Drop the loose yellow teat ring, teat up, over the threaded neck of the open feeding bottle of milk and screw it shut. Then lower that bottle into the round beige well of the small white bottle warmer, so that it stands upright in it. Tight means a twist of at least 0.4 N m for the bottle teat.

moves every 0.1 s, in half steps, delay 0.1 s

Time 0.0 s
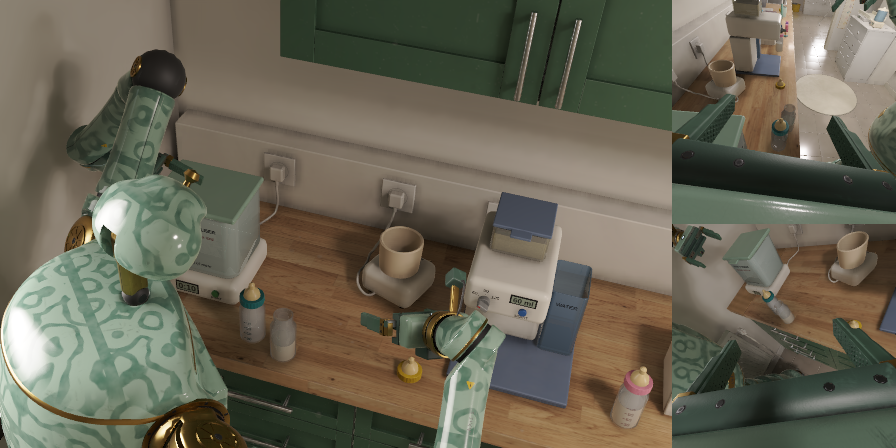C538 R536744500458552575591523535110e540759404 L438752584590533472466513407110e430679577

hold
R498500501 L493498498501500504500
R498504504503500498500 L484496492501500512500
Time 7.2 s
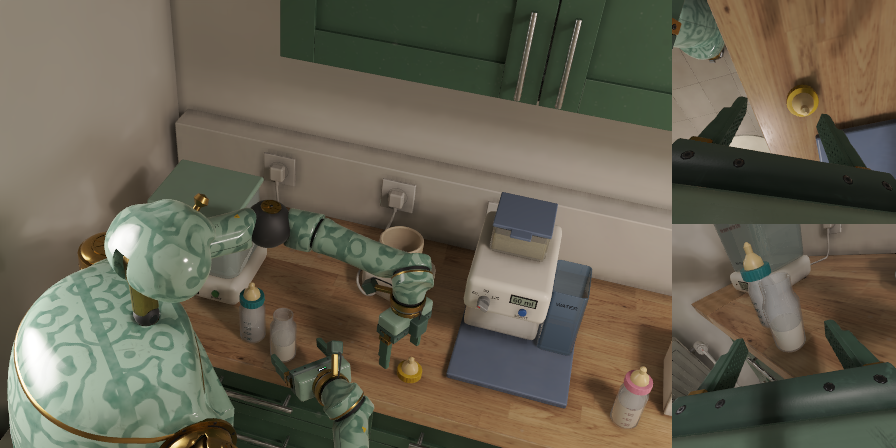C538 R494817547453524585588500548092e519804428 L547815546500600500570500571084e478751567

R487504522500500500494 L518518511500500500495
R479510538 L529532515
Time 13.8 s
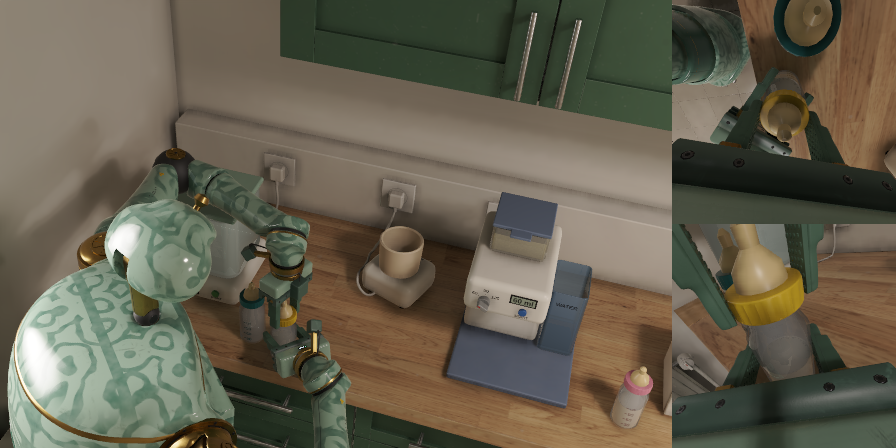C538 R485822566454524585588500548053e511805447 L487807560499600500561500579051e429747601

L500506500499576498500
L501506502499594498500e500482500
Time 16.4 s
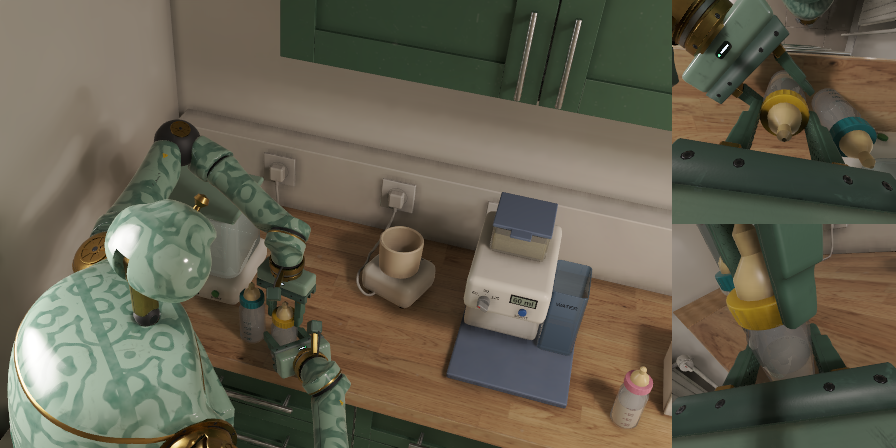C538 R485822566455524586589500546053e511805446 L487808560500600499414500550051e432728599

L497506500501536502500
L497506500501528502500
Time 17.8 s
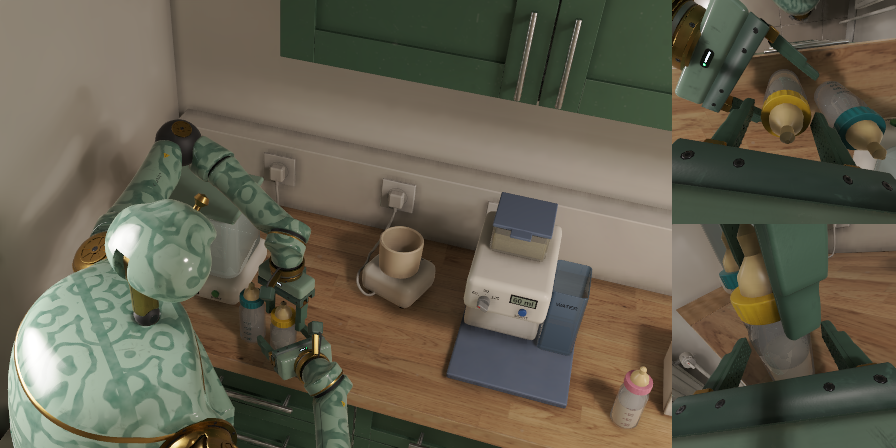C538 R486821563454524585588500548084e512805444 L487808561500600500416500554068e432728599

R535490433 L499498498502400499500
R535494433 L499496498502398499500
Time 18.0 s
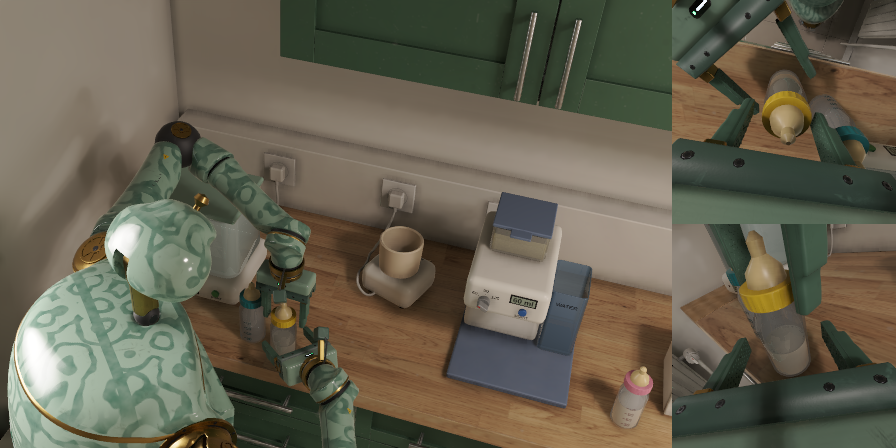C538 R489820558454524585588500548084e515805438 L487808561500600500403500523068e432729599

R527500447 L497498500502396499500
R518504464 L498498501500396497500
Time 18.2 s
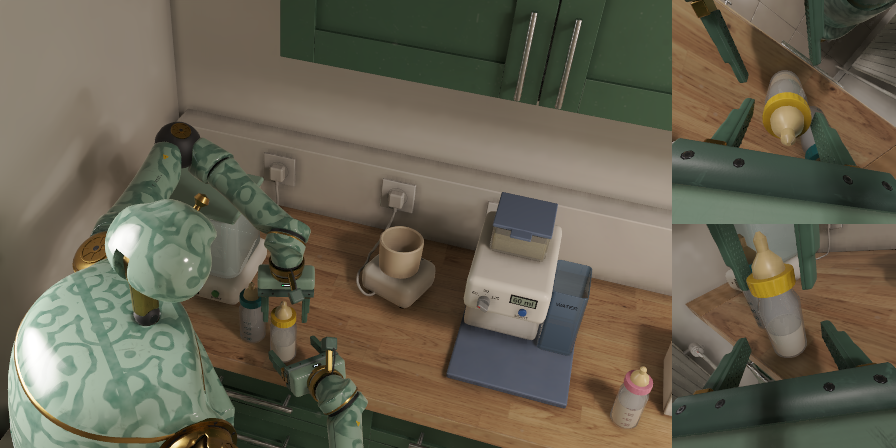C538 R493819550454524585588500548084e518805431 L487808560500600500401500486068e432730599

R508504484 L500500500500398497500
R504500495 L499500498499398496500
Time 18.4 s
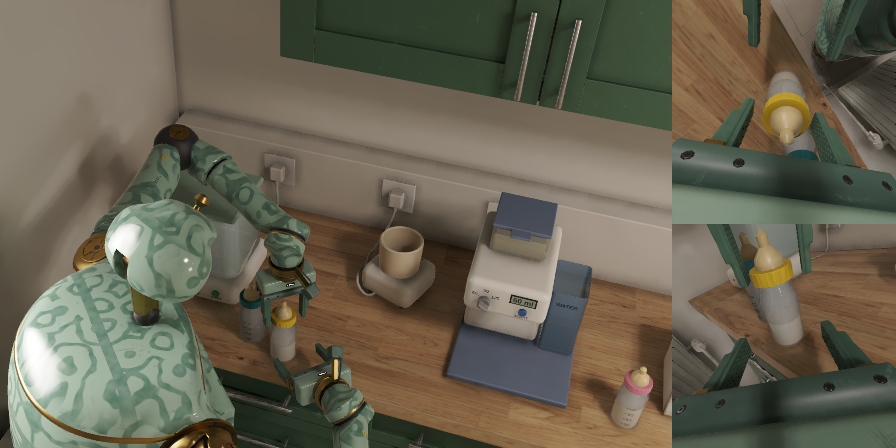C538 R495820546454524585588500548084e519805427 L487808561500600500414500449068e431732600

R500498500 L499500498501398494500
L498500501500398493500
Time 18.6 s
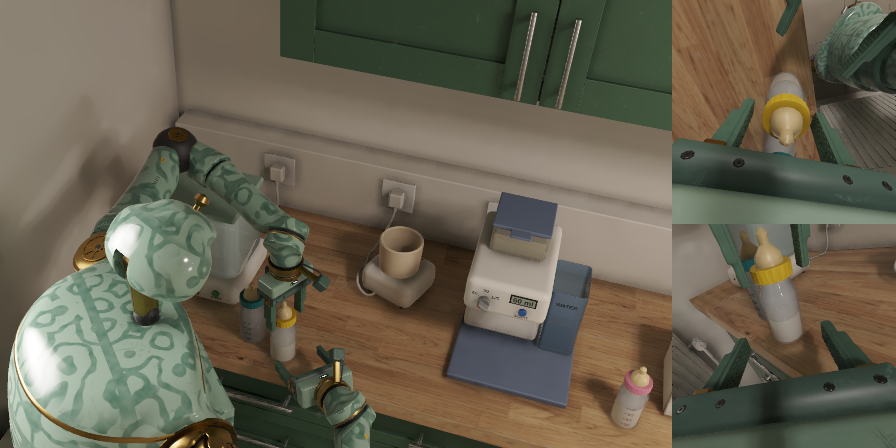C538 R496820546453524585588500548084e519805426 L487808560501600500438501421068e430734600

L498500501501400492500e488510504
L498502501503404488500
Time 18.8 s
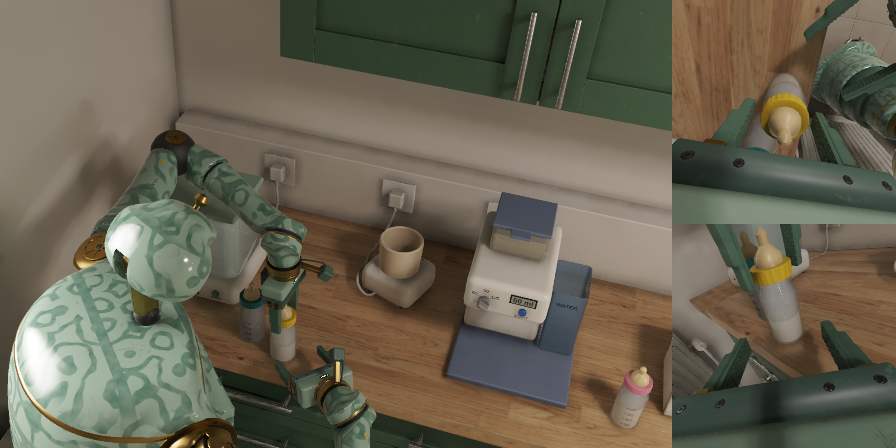C538 R496820546453524585588500548084e519805426 L487808561504600500472501404068e428736601

L502502499508416481500
L502502499513428478500
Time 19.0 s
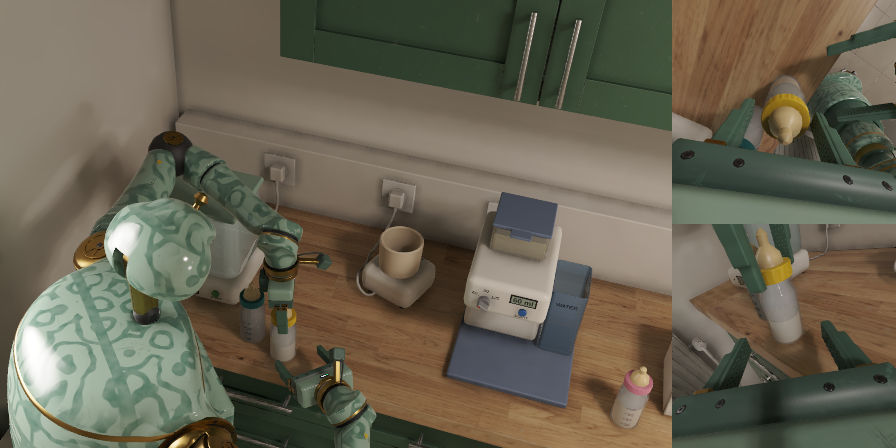C538 R496820546453524585588500548084e518804427 L487808561507600503507502400068e427737601

L503500500518438474500
L503502500520444470500
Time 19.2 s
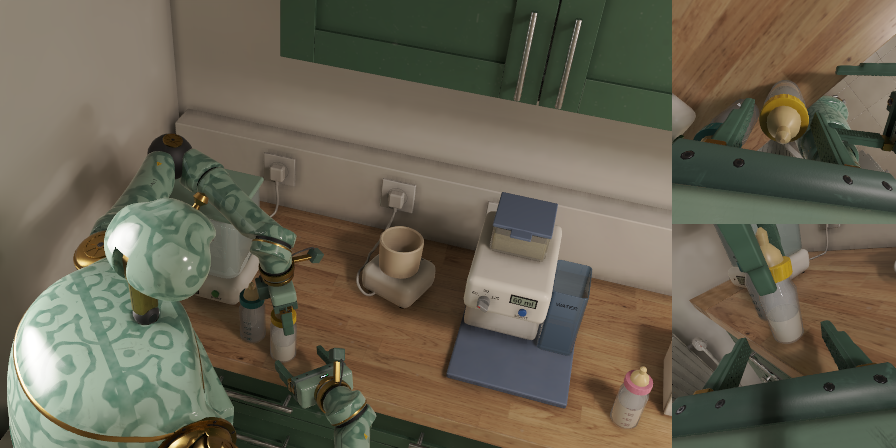C538 R496820546453524585588500548084e518805427 L487808561512599508528504404068e427738601

L501502502521446469500
L501500502523446470500
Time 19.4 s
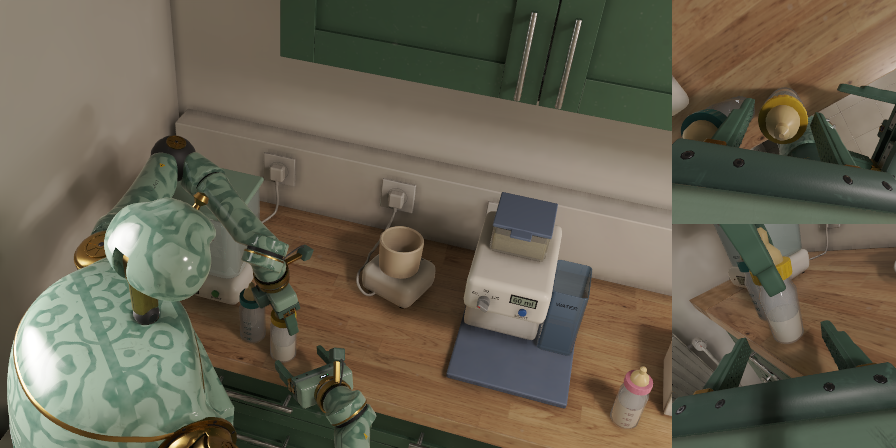C538 R496820546453524585588500548084e518805427 L488809561520596520553507416068e429739601

L500498500521448472500e563496480
L500498500520452473500e569480475
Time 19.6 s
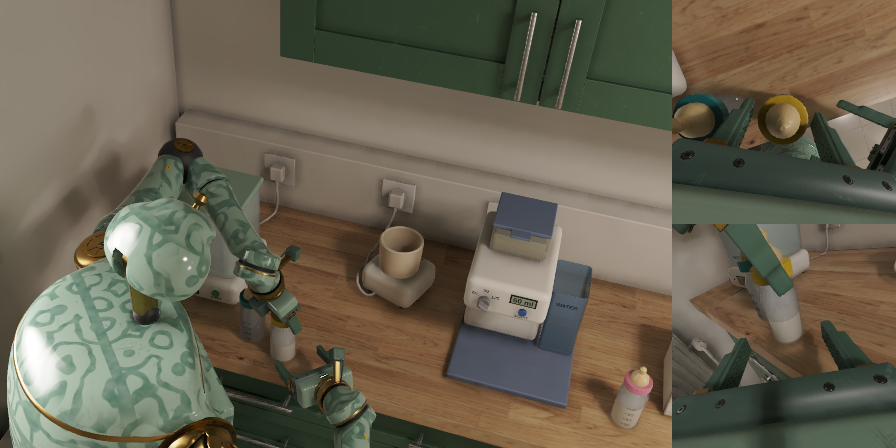C538 R495820546453524585588500548084e518805427 L488809561525591532570506429068e434740600

L498498501517464480500e565472471
L498498501512476486500e549468475
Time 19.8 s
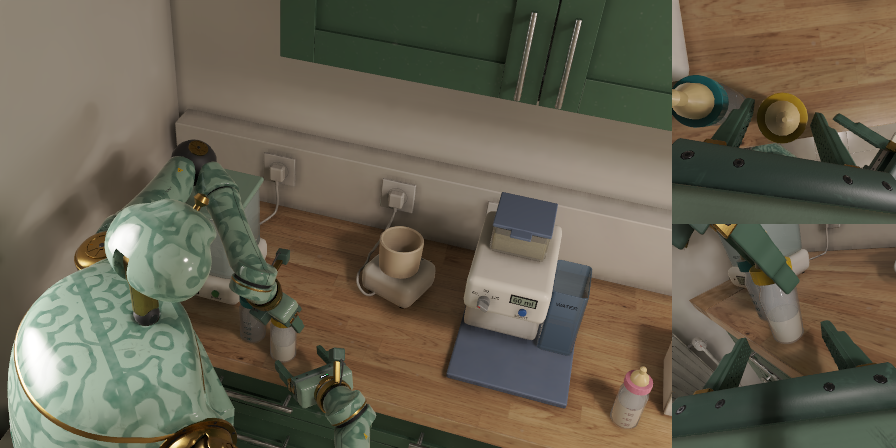C538 R496820546453524585588500548084e519805427 L488809561527586543582503443068e441738597

L498498501505488494500
hold
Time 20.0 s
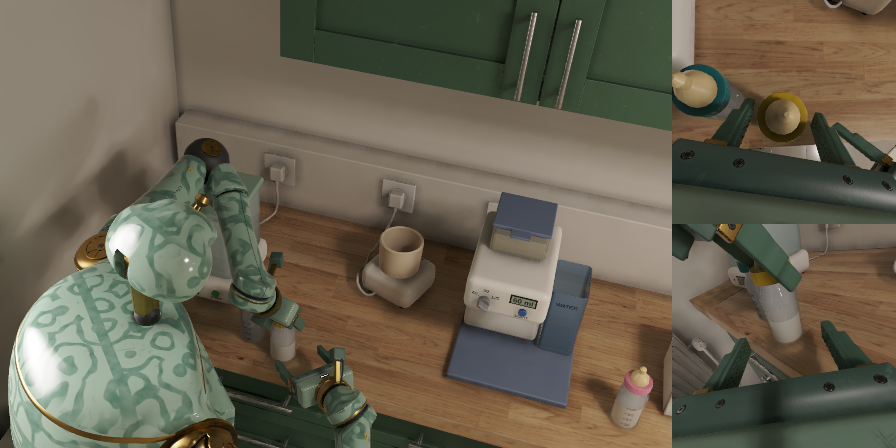C538 R496820546453524585588500548084e519805427 L487809561527582550587501451068e446735595

hold
L498500501500498500500
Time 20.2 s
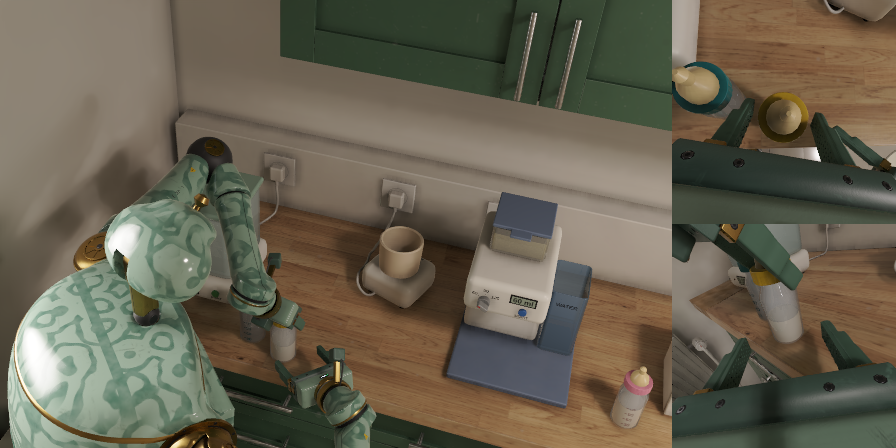C538 R496820546453524585588500548084e519805427 L487809562527582551588501452068e447734594

L498502501500494500497
L498502501500492500500
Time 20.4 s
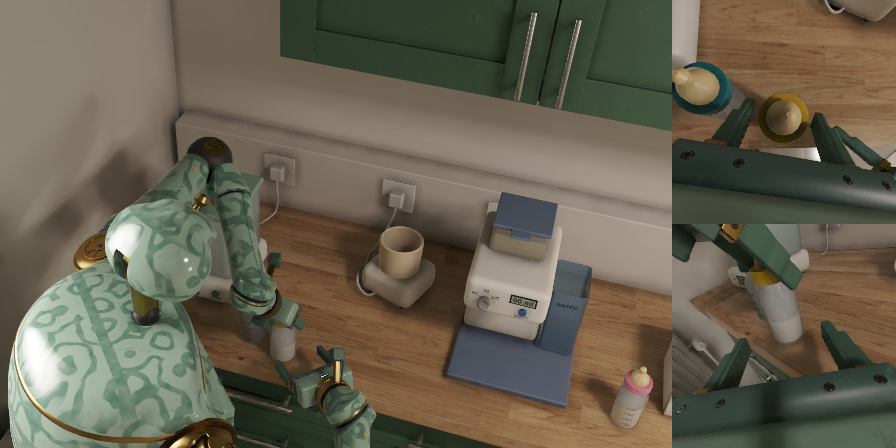C538 R496820546453524585588500548084e519805427 L487809562526582551588501453068e447734594

L498502501499494498500
L498500501
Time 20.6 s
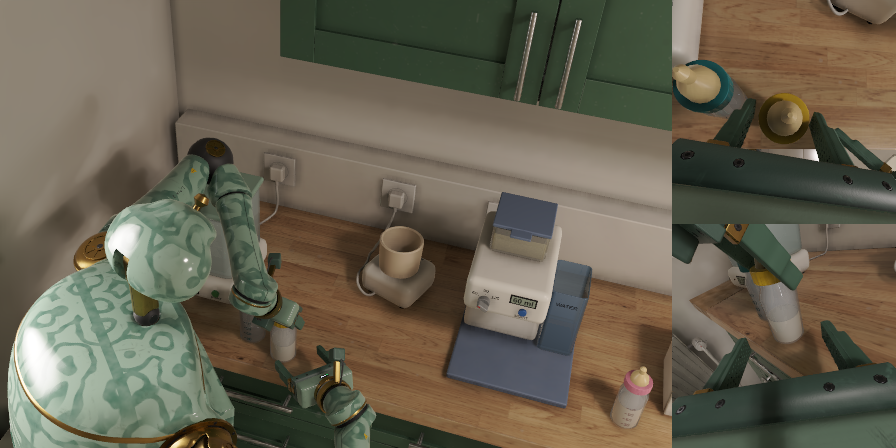C538 R496820546453524585588500548084e519805427 L487809562525582551589501455065e448735594

hold
hold
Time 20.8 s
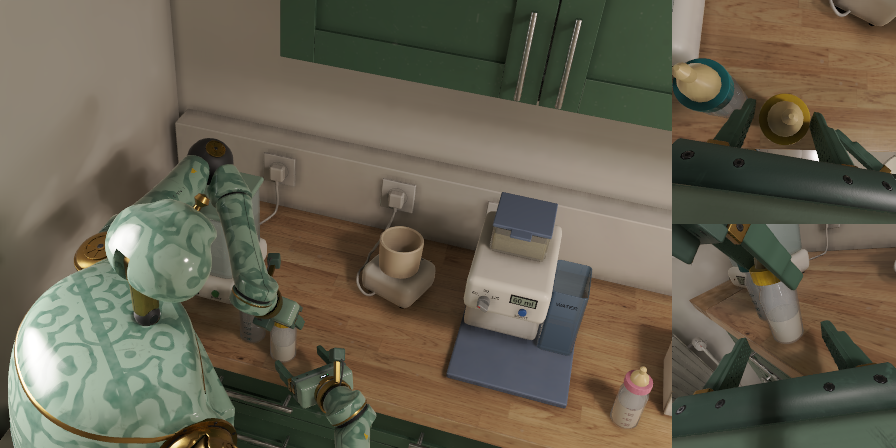C538 R496820546453524585588500548084e519805427 L487809562525582551590500457065e448735594

L499500498500500500460
L499500498500500500460
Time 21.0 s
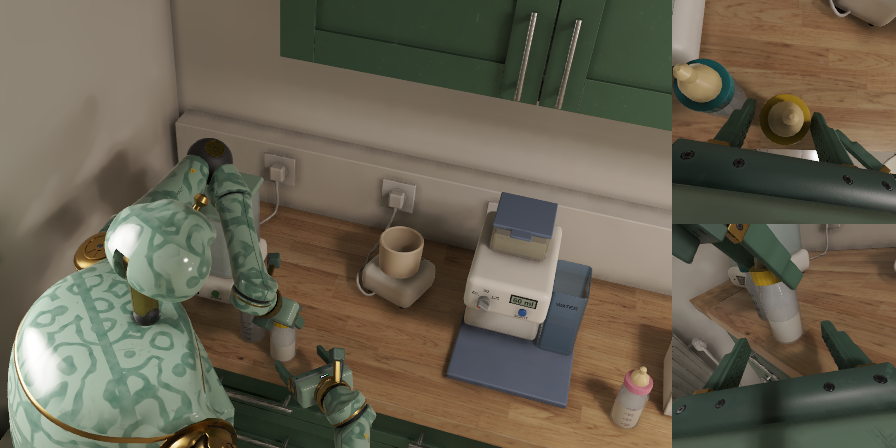C538 R496820546453524585588500548084e519805427 L487809562525582551590500457065e447735594

L500500500500500500460
L500500500500500500490
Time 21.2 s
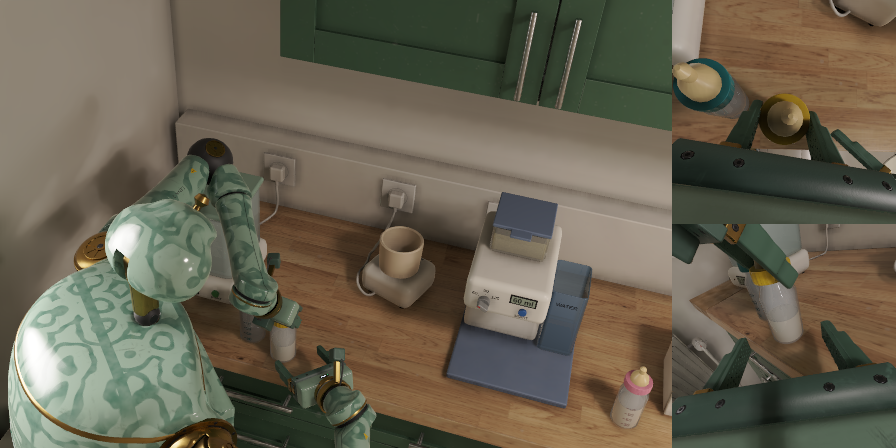C538 R496820546453524585588500548084e519805427 L487809562525582551590500457050e448735594

L500498500500500500490
L500492500500500500490
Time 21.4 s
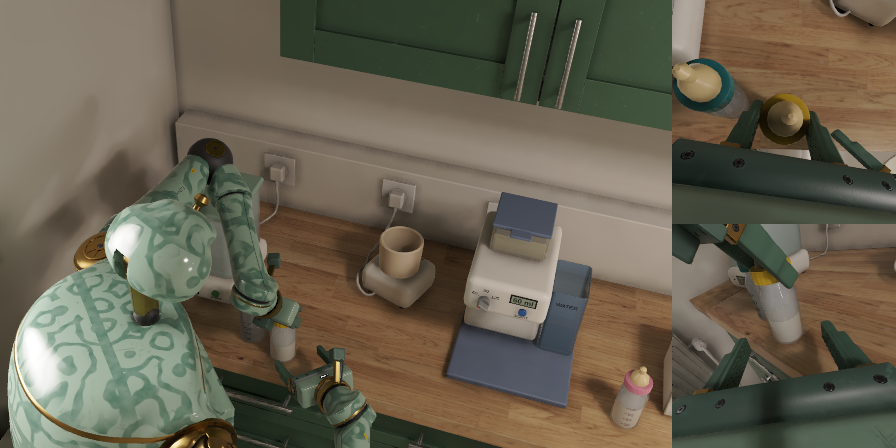C538 R496820546453524585588500548084e519805427 L487809562525582551590500457050e448735594

L500482500
L502466503
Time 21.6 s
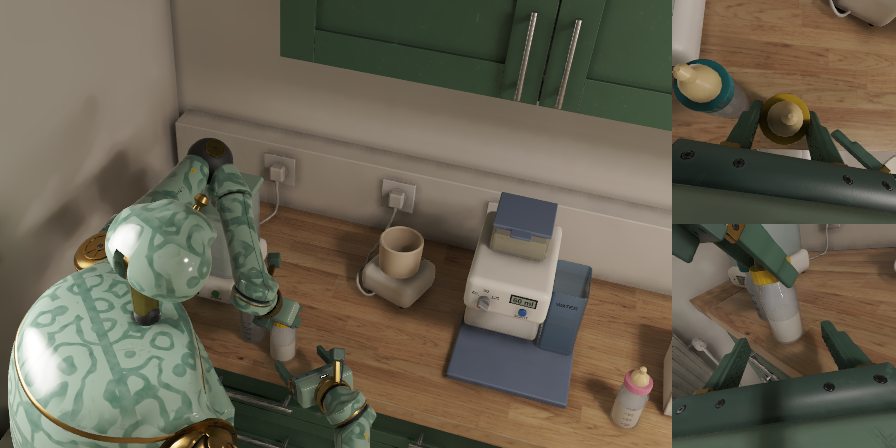C538 R496820546453524585588500548084e519805427 L487809562525582551590500457050e447735594

L510450510
L520432517
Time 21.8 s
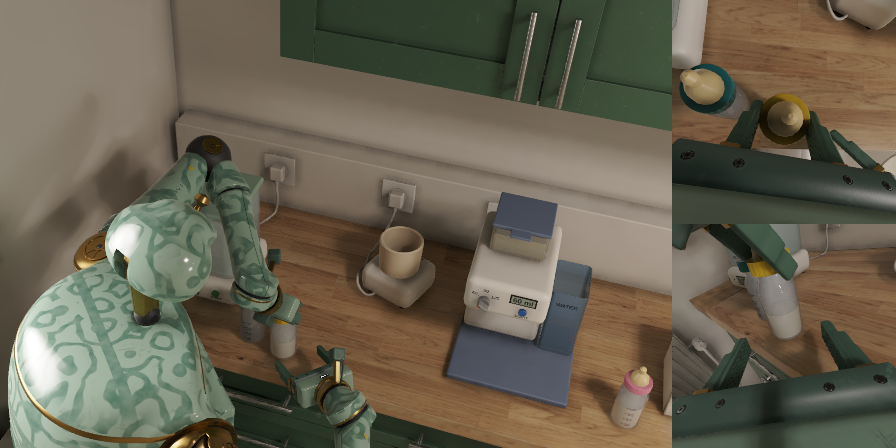C538 R496820546453524585588500548084e519805427 L487807562525582551590500457050e446733594

L530422523
L536414528
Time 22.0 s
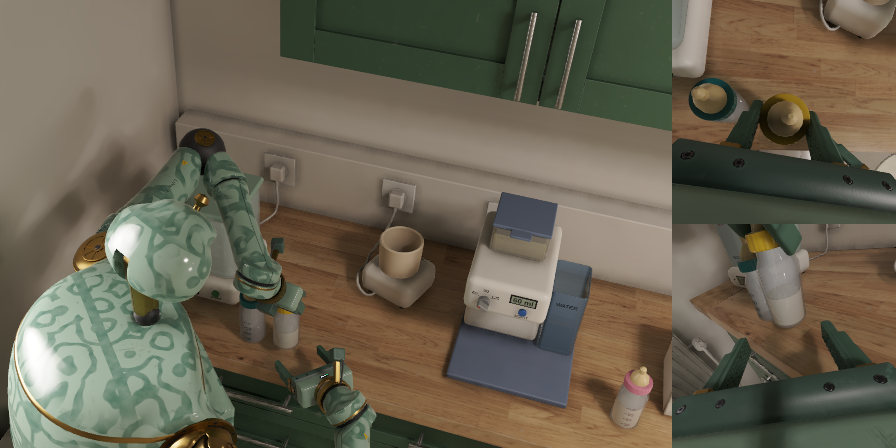C538 R496820546453524585588500548084e519805427 L489799564525582551590500456050e443729595

L540414533e472452496
L545420536500498500500
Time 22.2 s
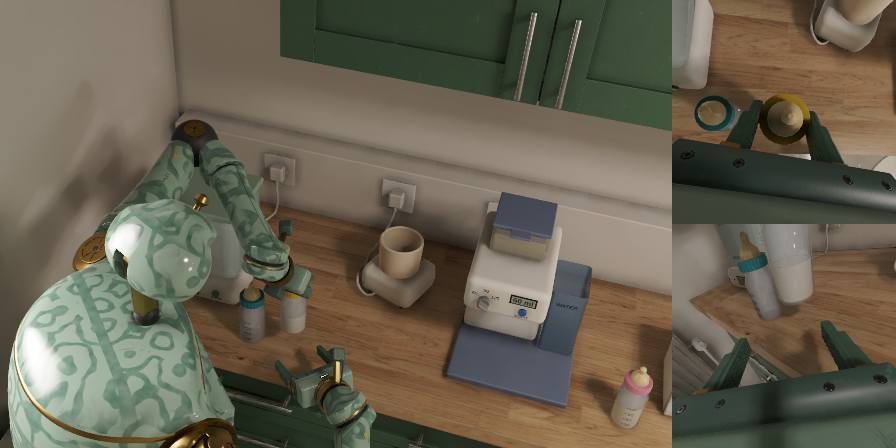C538 R496820546453524585588500548084e519805427 L493790567525582551590500456050e440724595

L550428540
L558444547
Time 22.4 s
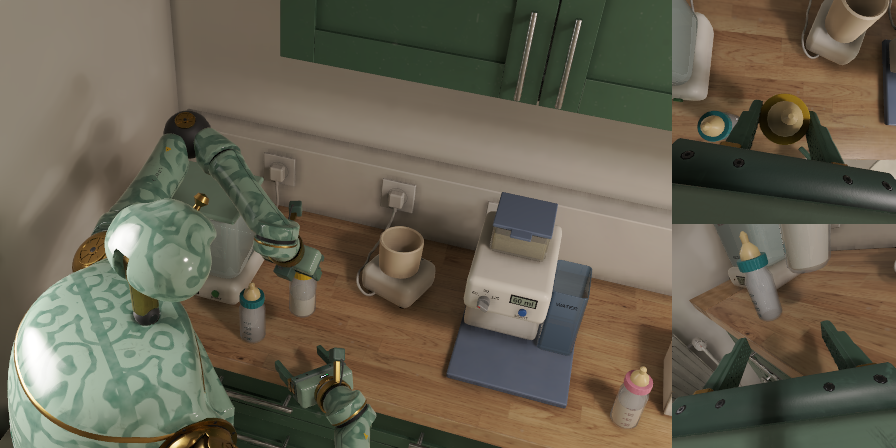C538 R496820546453524585588500548084e519805427 L498781571524582551590500457050e437719595

L565456553
L572470559
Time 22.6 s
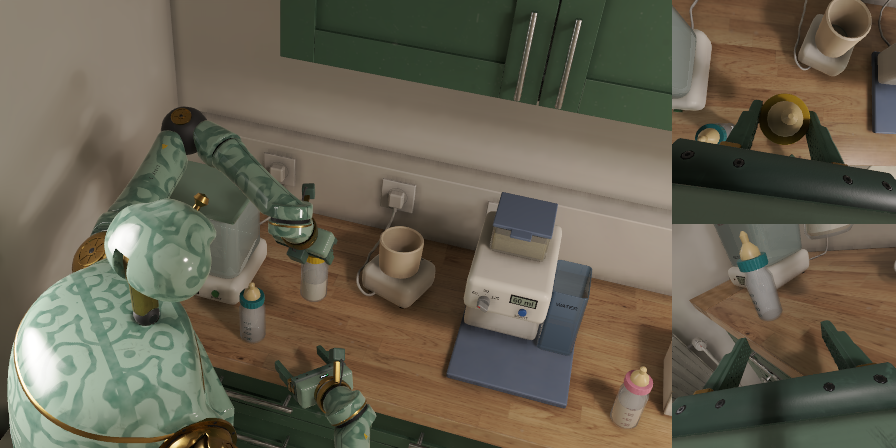C538 R496820546453524585588500548084e519805427 L504775576524583551590500457050e437717594

L576476561
L577480562
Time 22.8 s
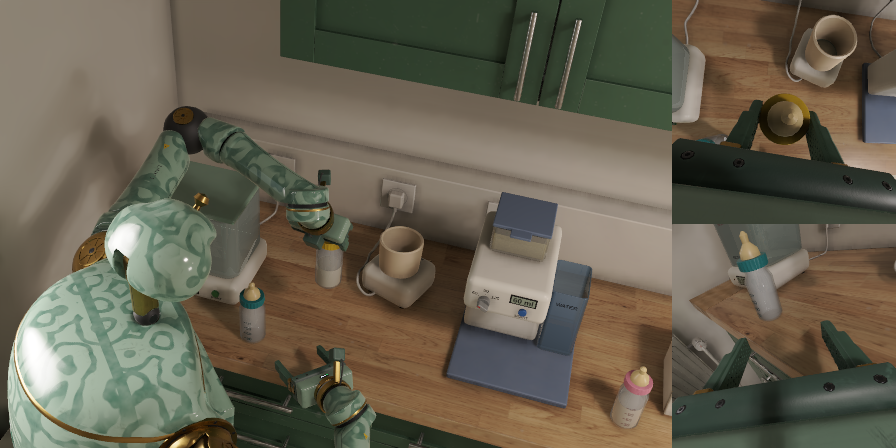C538 R496820546453524585588500548084e519805427 L512771583524583551590500457050e439717593

L578482564502502499500
L578484564
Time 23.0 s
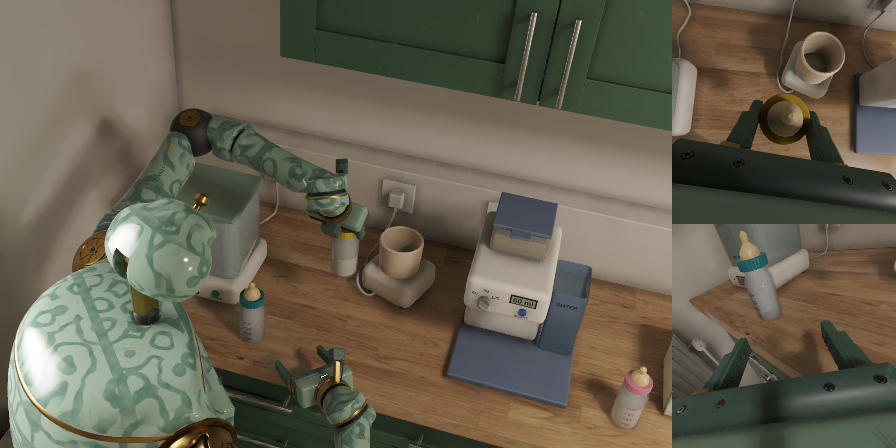C538 R496820546453524585588500548084e519805427 L520769590524582551590500457050e442718592

L576486561
L569490555
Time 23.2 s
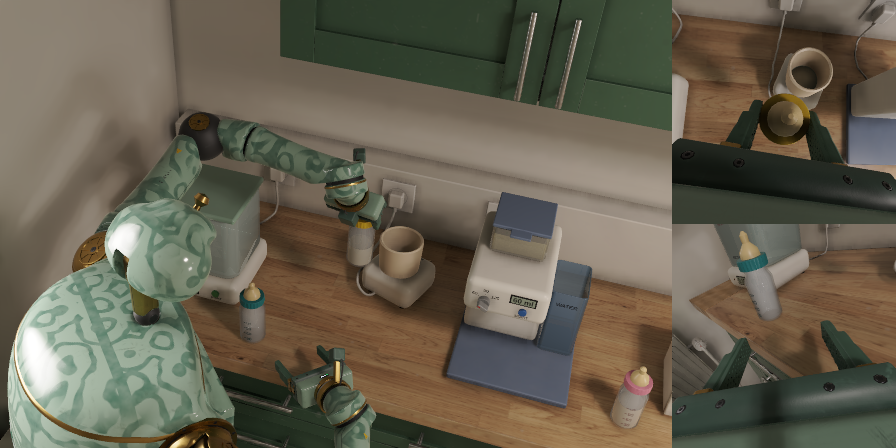C538 R496820546453524585588500548084e519805427 L528767597524583551590501457050e447719590

L558494547
L541498534
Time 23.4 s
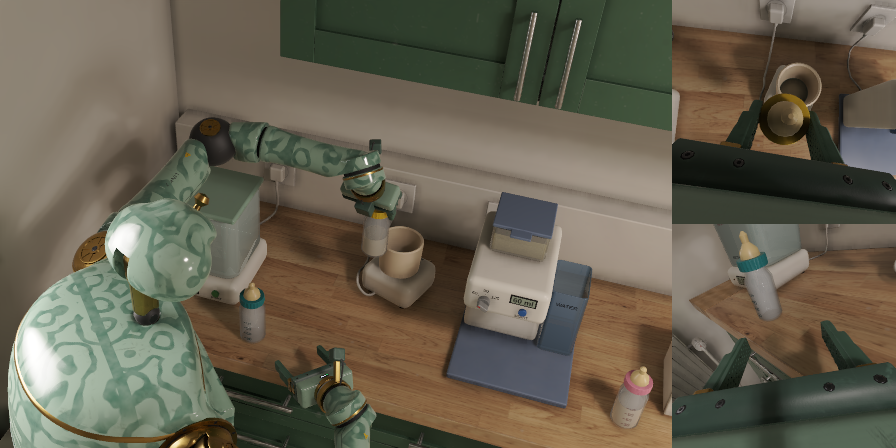C538 R496820546453524585588500548084e519805427 L536766603524582551590500457050e452720588

L526500521500500500500
L513500510
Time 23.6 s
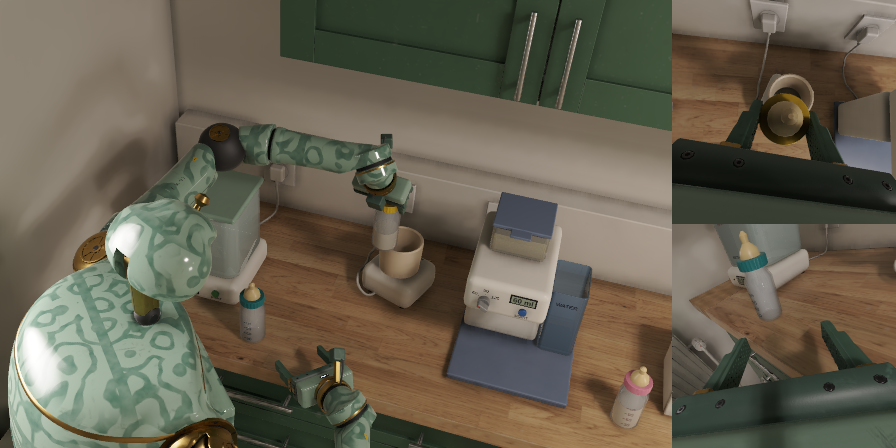C538 R496820546453524585588500548084e519805427 L541766607524582551590500457050e456721586

hold
hold
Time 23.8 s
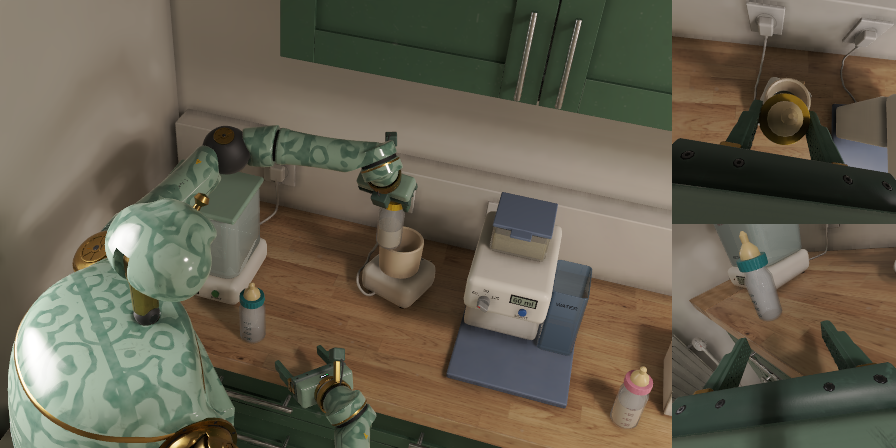C538 R496820546453524585588500548084e519805427 L542766609524582551590500457050e457722585

hold
hold
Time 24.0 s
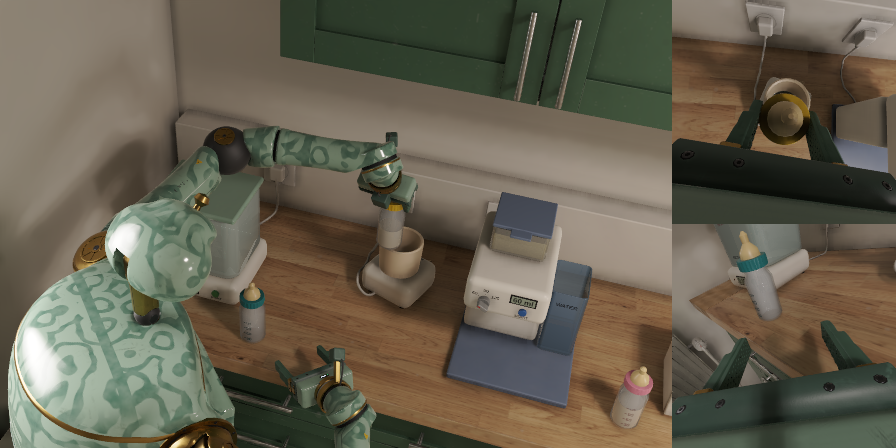C538 R496820546453524585588500548084e519805427 L542766609524582551590500457050e457722585

L499498498
hold
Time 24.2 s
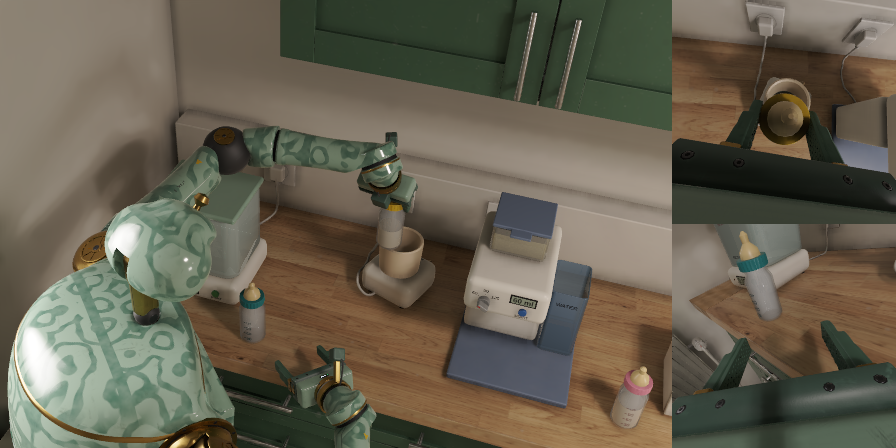C538 R496820546453524585588500548084e519805427 L542766609524582551590500457050e457722585

L499496498
hold
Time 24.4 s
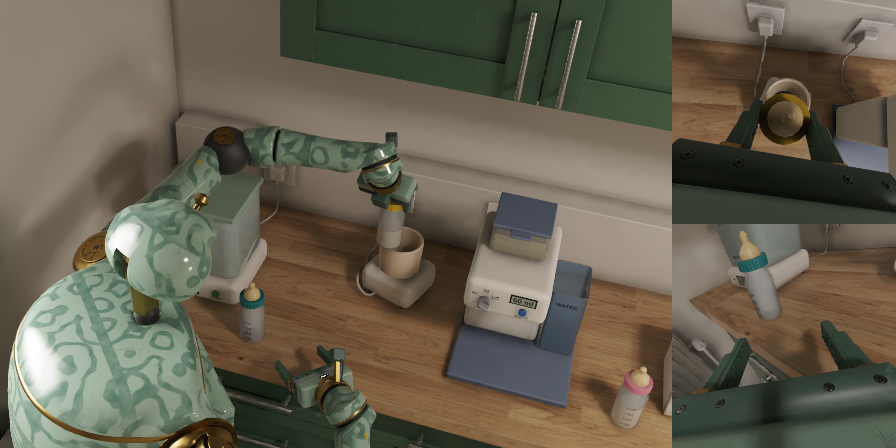C538 R496820546453524585588500548084e519805427 L542766609524582551590500457050e457722585

hold
L499498498
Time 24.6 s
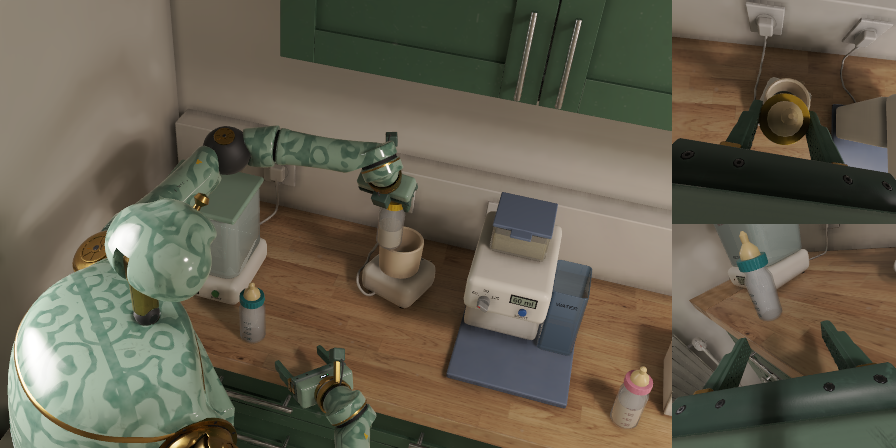C538 R496820546453524585588500548084e519805427 L542766609524582551590500457050e457722585

hold
L503498500
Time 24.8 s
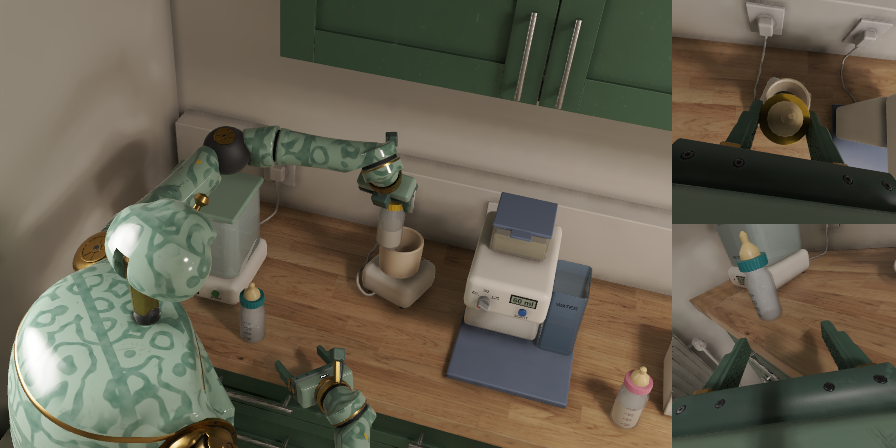C538 R496820546453524585588500548084e519805427 L542766609524582551590500457050e457722585

L509500508
L519504518
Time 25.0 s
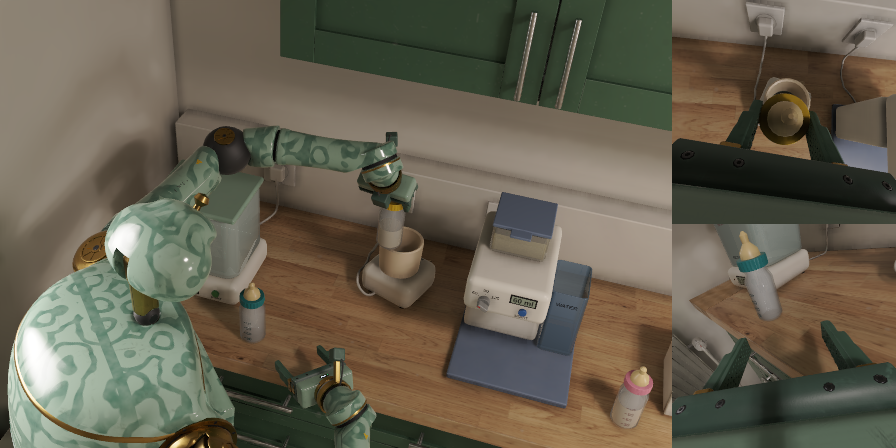C538 R496820546453524585588500548084e519805427 L543766609524582551590500457050e458722585

L529510525
L532522529
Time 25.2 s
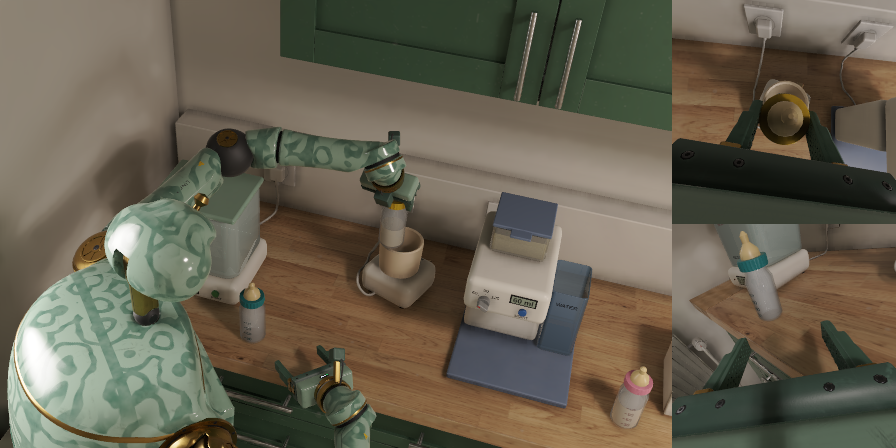C538 R496820546453524585588500548084e519805427 L545766611524582551590500457050e460723584

L530538527
L522552519
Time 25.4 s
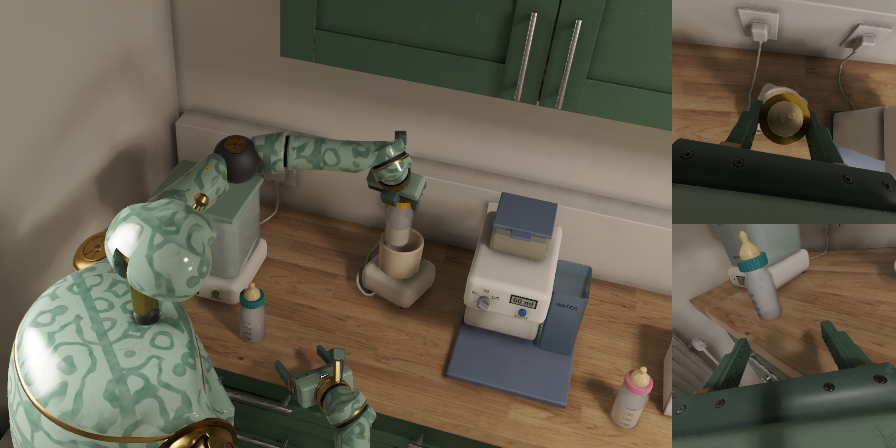C538 R496820546453524585588500548084e519805427 L548769614524583551590501457050e463726582

L510564510
L502564503
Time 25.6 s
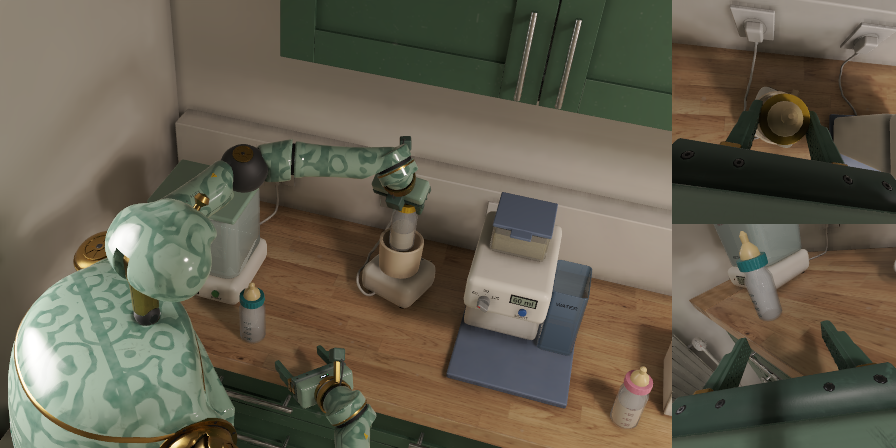C538 R496820546453524585588500548084e519805427 L551774616524582551590501457050e466730580

L498556501
L499542498
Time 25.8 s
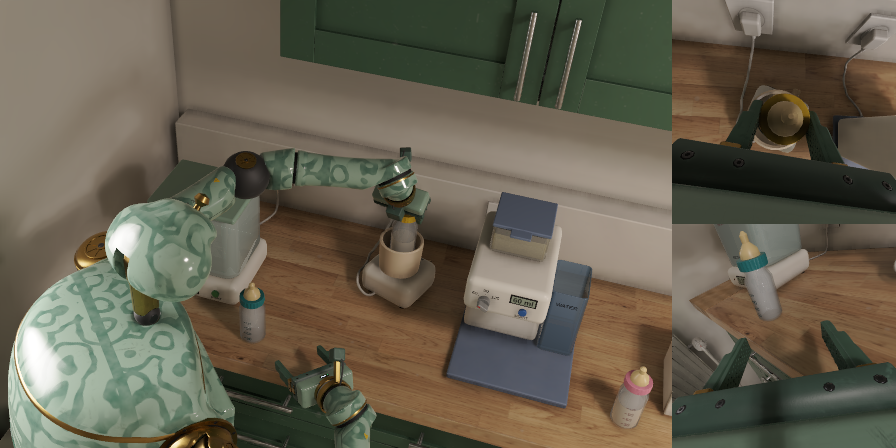C538 R496820546453524585588500548084e519805427 L551782617524582551590501457050e466733581

L499528498
L499516498
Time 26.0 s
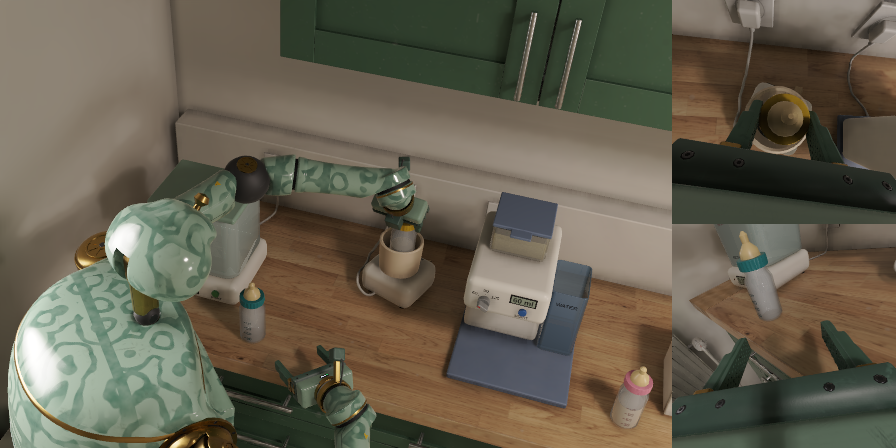C538 R496820546453524585588500548084e519805427 L551787617524582551590500457050e467736581

L499510498
hold
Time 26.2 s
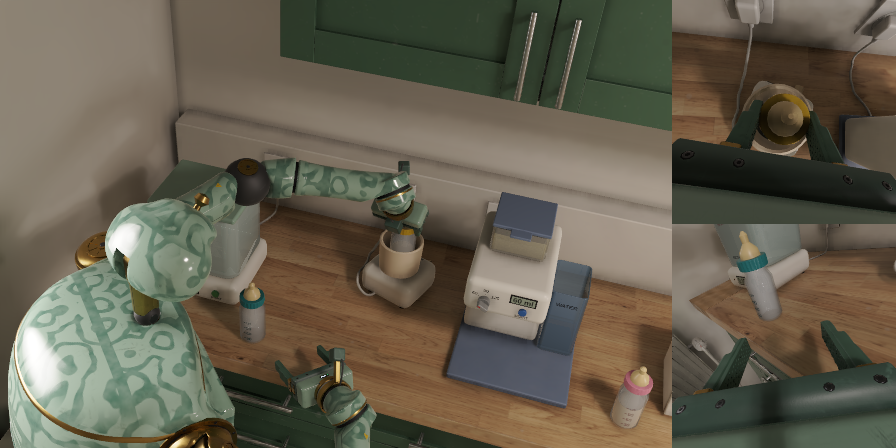C538 R496820546453524585588500548084e519805427 L551789617524582551590500457050e467737581

hold
R500500500
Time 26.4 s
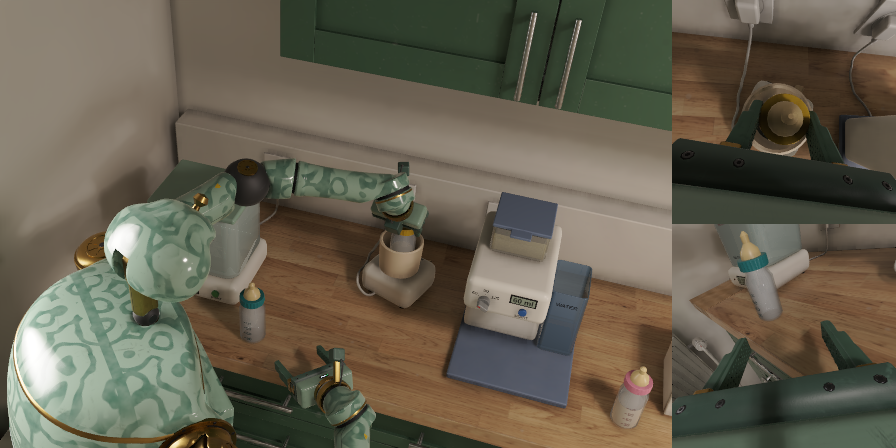C538 R495820545453524585588500548084e519805427 L551789617525582552590500457050e467737581

hold
hold
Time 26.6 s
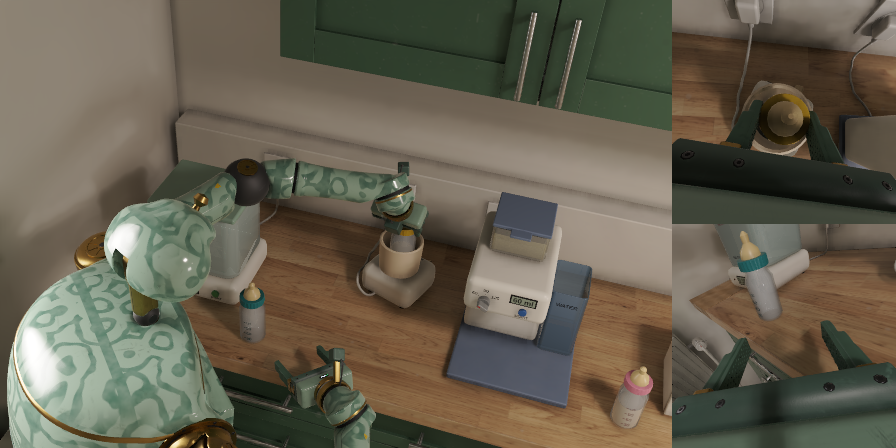C538 R495820546453524585588500548084e519805427 L551789617525582552590500457050e467737581

hold
hold
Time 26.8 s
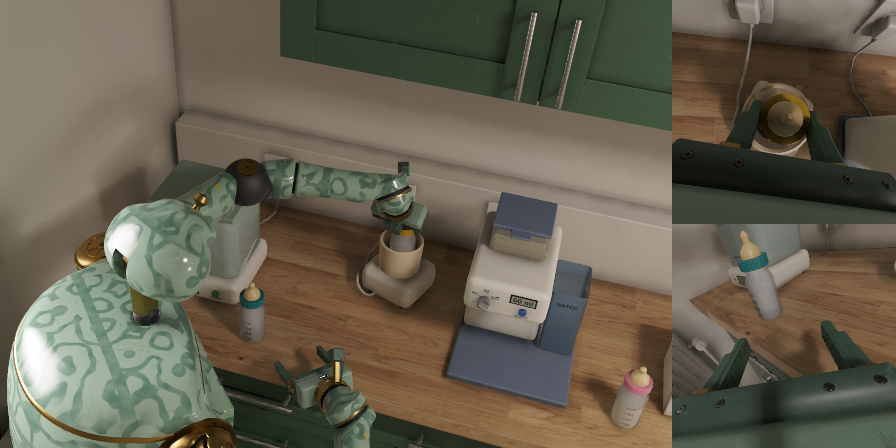C538 R495820545453524585588500548084e519805426 L551789617525582552590500457050e467737581

L500506500498500501510
L500506500500500500505
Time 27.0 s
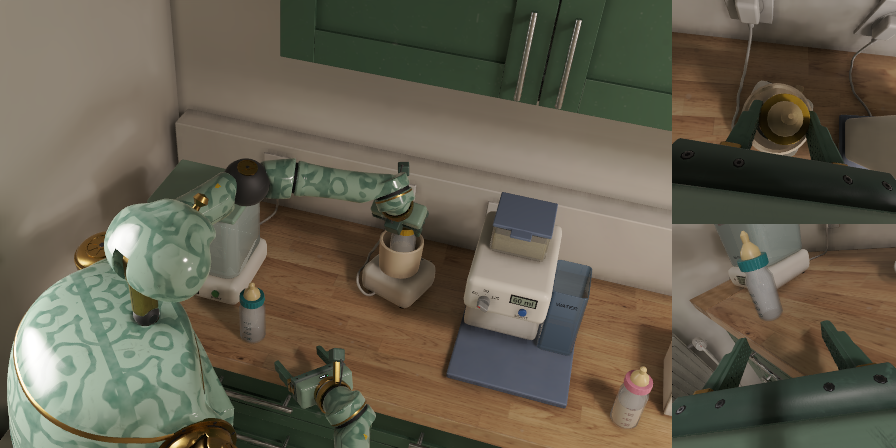C538 R495820545453524585588500548084e519805426 L551789617525582552590500457050e467737581

L500502500500500500500
hold
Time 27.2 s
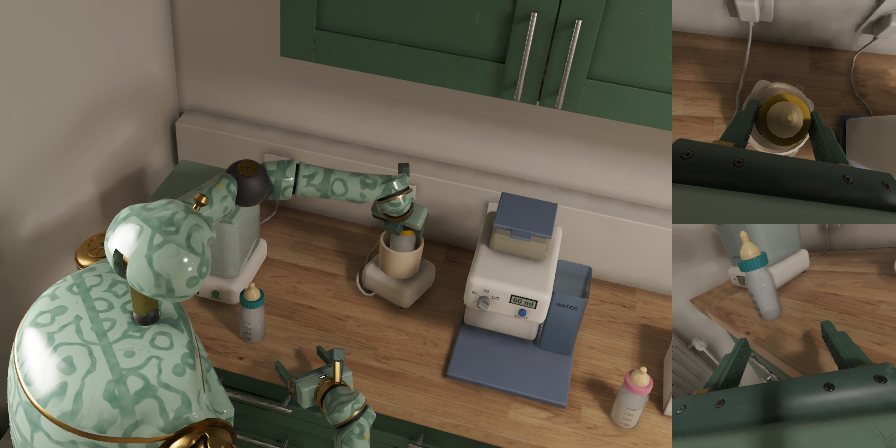C538 R496820546453524585588500548084e519805426 L552790617524582552590500457055e467738581

L495490494500500500524
L493480488
